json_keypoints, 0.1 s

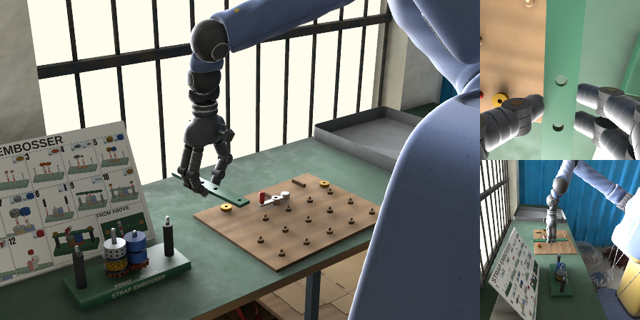R 733 -27 963, 0 -1 -100, -6 100 0, 26, tips 0 -25 176, 15 23 178, -15 23 178. Camera -291 751 1581, 70 -60 -40, -65 -76 0
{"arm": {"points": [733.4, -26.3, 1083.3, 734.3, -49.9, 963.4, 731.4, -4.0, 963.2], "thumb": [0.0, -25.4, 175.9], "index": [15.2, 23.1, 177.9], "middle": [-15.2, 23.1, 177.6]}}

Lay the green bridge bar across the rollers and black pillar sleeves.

{"arm": {"points": [728.0, 18.3, 1091.1, 731.7, 3.6, 971.0, 721.9, 33.2, 971.1], "thumb": [0.0, -4.7, 168.1], "index": [15.2, 6.1, 171.9], "middle": [-15.2, 6.3, 171.7]}}
